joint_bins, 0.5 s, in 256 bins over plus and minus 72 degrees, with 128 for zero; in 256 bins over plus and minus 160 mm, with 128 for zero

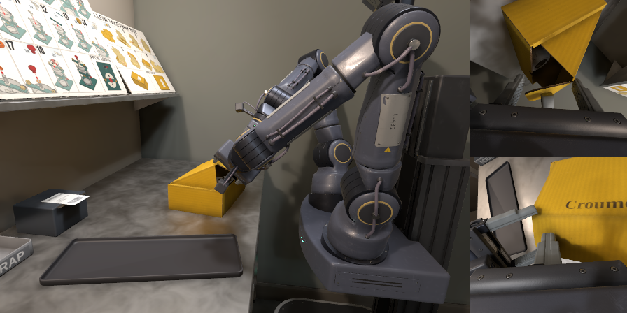R joints -22 16 30 117 -53 36 89, 387 59 155, 51 36 -78, 4 -92 -39, 0. L joints -2 6 -8 127 64 45 9, 403 88 138, 36 -81 -47, 75 -4 66, 77. Torso joints 354. Base. Camera 290 839 365, 12 -96 -24, -99 -13 3

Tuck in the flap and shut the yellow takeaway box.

134 127 136 127 140 134 121 0 118 132 128 102 72 149 173 178 128 128 128 128
